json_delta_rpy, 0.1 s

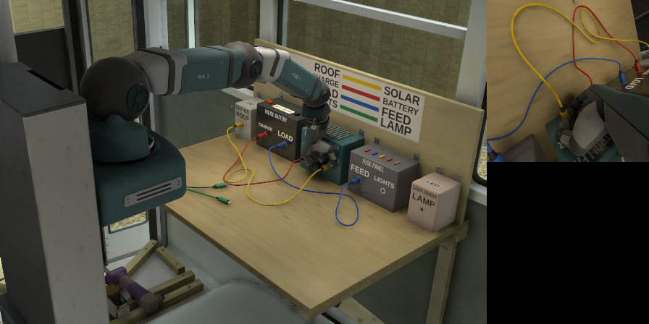R 761 120 42, 39 -52 -75, -12 79 -61, 2, tips 21 34 106, 19 56 108, 6 45 62. Base. Camera -416 -890 806, 58 68 -44, 76 -65 1

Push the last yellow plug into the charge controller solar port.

{"arm": {"grip": 0.00}, "base": {"forward": 0.2, "left": 0.0, "turn_left": 0.0}}
